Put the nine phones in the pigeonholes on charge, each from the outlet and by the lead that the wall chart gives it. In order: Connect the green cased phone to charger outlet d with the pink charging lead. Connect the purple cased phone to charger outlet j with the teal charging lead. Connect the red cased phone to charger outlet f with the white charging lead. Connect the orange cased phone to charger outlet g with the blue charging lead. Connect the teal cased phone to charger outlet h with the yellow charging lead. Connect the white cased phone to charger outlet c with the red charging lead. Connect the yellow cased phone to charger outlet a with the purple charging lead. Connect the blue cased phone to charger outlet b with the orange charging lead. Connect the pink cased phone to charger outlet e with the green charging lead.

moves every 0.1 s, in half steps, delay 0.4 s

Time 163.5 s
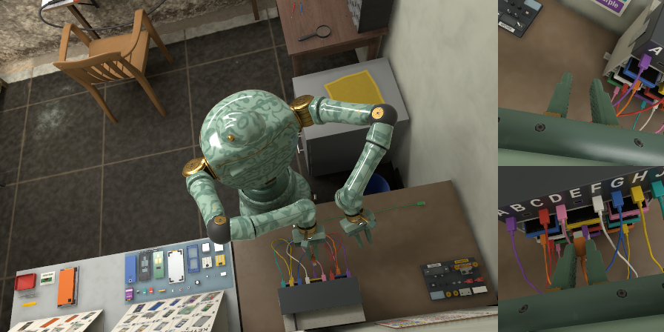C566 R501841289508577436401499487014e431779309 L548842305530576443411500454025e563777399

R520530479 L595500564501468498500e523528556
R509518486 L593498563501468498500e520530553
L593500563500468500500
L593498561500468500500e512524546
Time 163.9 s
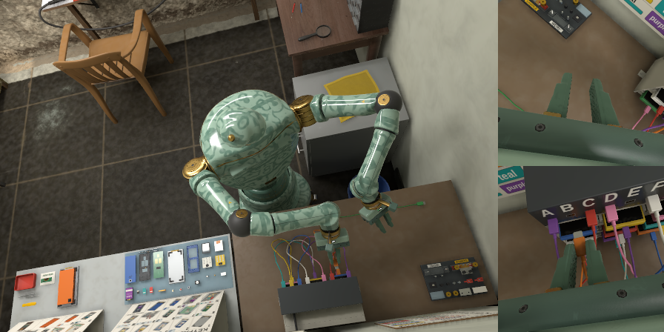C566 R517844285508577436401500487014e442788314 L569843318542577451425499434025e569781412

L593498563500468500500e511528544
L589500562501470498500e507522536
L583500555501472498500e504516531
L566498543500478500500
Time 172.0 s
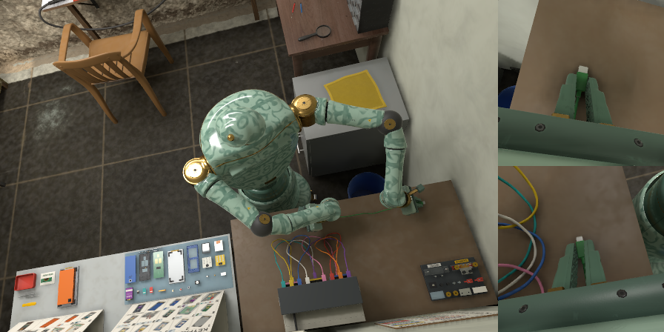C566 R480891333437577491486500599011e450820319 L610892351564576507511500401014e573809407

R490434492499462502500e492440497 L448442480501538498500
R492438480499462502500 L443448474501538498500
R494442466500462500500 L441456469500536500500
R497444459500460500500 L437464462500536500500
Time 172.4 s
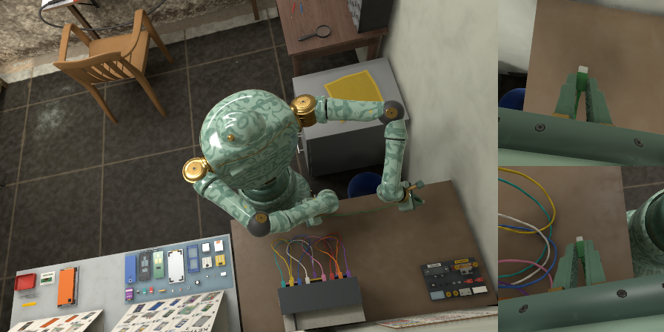C566 R478876334440577479468500595011e449806317 L603878349564576496494500400014e575800415

R498444455500460500500 L434468457500538500500
R499444453500462500500 L433470456502538501500
R498444455500462500500 L434470459502538501500
R498444455498462499500 L434470457500538500500
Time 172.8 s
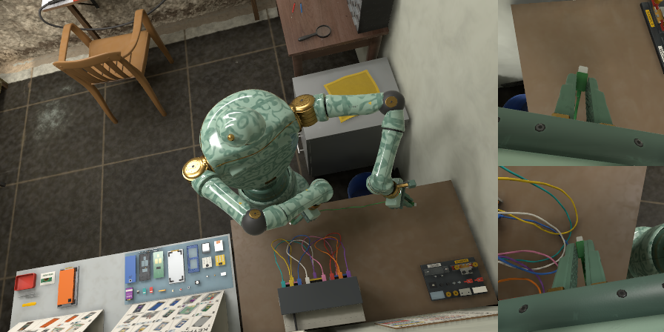C566 R477863329448577463442500581011e446792316 L591868343561576478466500406014e574795418

R498446455498462499500 L432472458500536500500
R497448453499462502500 L432470458500536500500
R496456448499462502500e447468482 L433470456499538502500
R498468444498462499500 L434470457499538502500
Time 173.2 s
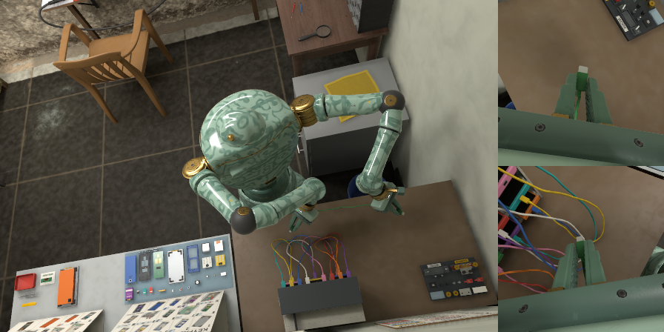C566 R476851319461577449421500561011e438779314 L577861333553576463441501419014e573792415

R499484441498462499500 L434472459500538500500
R497496434500460500500 L432470458500538500500
R496502431500462500500 L432470458500538500500
R496506431500462500500 L432470458500538500500
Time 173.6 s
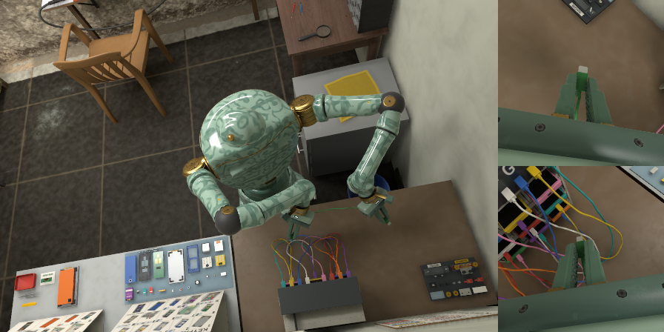C566 R476841308477576440407500536011e427772310 L562855323540577450421500438014e572789411

R497506434501462498500 L435472461500536500500e486480474
R496512437499464497500 L440474465500532500500
R497540459498478499500 L453478471500526500500
R499568485 L468486481499518502500
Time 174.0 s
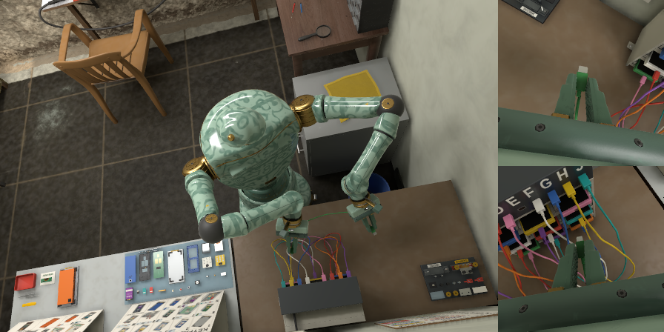C566 R476840293495576435400500507011e413773304 L548849314524577440407501463014e569786406

R497572495 L486494491
R493562496e506542483
R489548494 L497496501
R489536494
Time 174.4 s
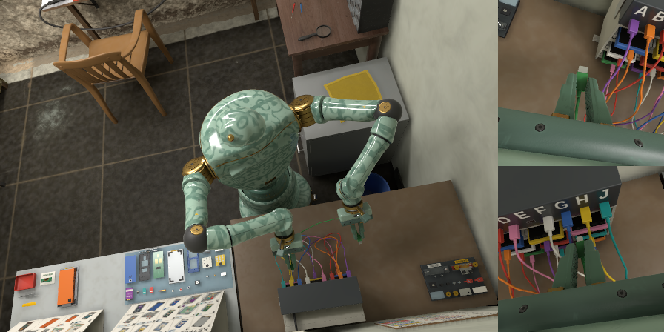C566 R475847282509576436401500486011e406779299 L536844307511577437401501484014e567783401

R494518498 L499498502500502500500
R497506501
hold
hold
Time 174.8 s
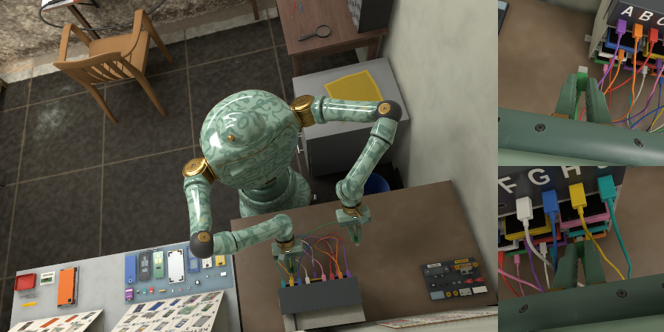C566 R474859281509576436401500486011e407787296 L535843306509577436401500486014e567783401

R500498500
hold
R497498495
R492498485
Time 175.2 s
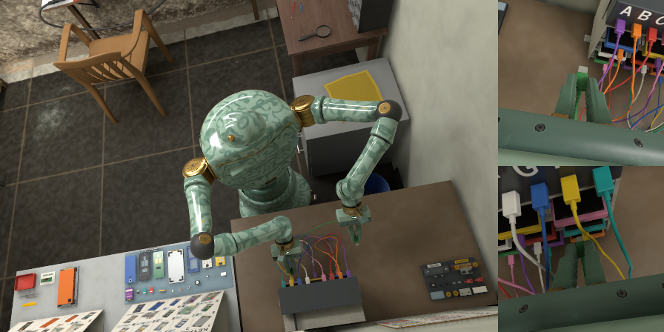C566 R473861281509576436401500487011e407787296 L535843306508577436401500487014e567783401

R493500478
R496500482
R499500485
R501498485
R503500486
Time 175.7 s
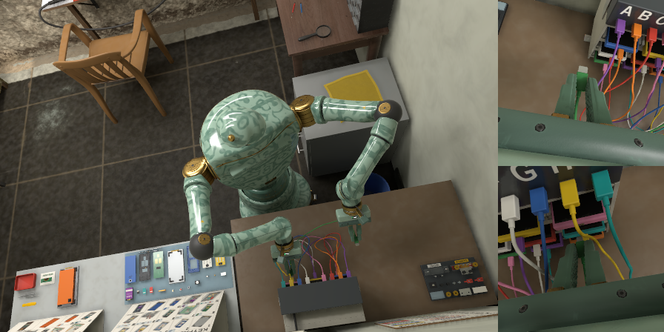C566 R473861278509576436401500487011e405787296 L535843306508577436401500487014e567783401

R501498484
R503498478
R503500472
R503500473
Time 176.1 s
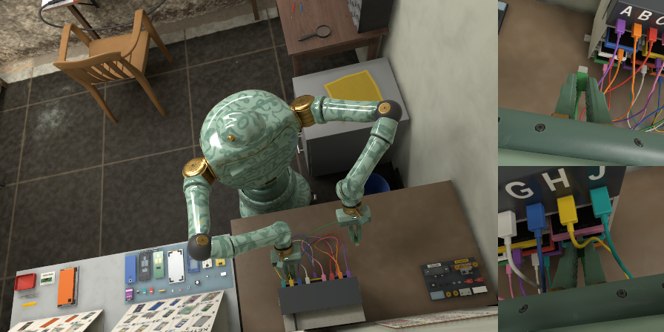C566 R473861275509576436401500487011e404788295 L535843306508577436401500487014e567783401

hold
hold
hold
R502498488
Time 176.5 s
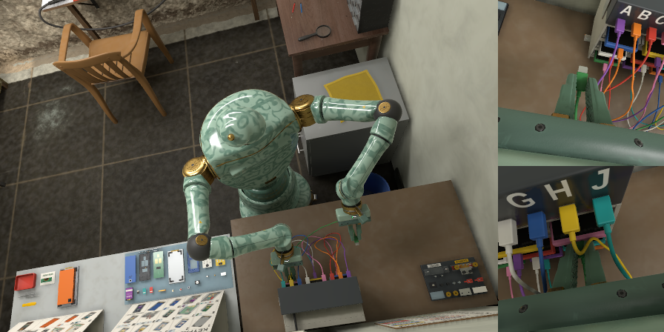C566 R473861274508577437401500486011e403789295 L535843307508576436401500487014e567783401

R499498496494500498510
R501500496496500499508
R501500498
hold
R499498502
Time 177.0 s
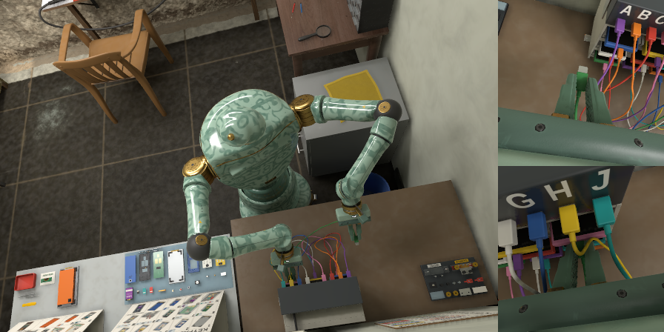C566 R473861274509577437401500486011e403788295 L535843306508577436401500487014e567783401

R499490510
R496476518 L496500499
R497452522 L484498492
R497434520 L464496481
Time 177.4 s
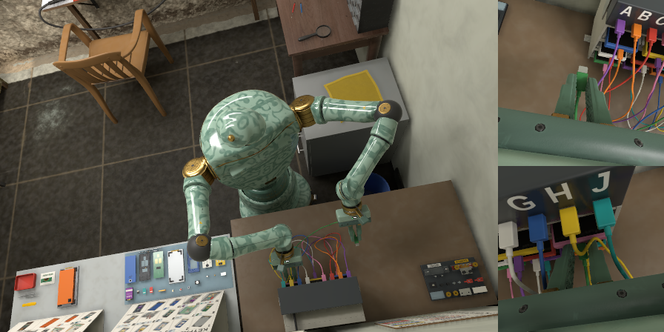C566 R473861273509576436401500487019e404788295 L535843306508577436401500487014e567783401

R498420512 L438496466
R494416506502500501500 L418496455
R469434523510500501500 L407496451
R438456546520500503540 L403496450
